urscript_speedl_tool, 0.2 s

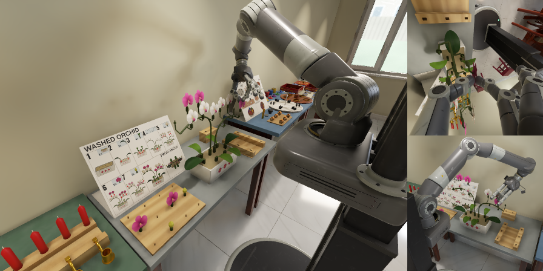R 207 307 979, -1 80 -60, 72 -41 -56, 0, tips 0 -13 175, 30 97 176, 0 9 177, -30 94 177. Base. Camera 642, 1 48 88, 100 -3 0

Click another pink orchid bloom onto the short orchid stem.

speedl(in_tool([0.030, -0.036, 0.009, -0.14, 0.04, -0.09]), a=5)
rq_move(255)
set_thumb([0.000, 0.000, 0.000])
set_index([0.000, 0.000, 0.000])
set_middle([0.000, 0.000, 0.000])
set_ring([0.000, 0.000, 0.000])
set_base([0.000, 0.000, 0.00])
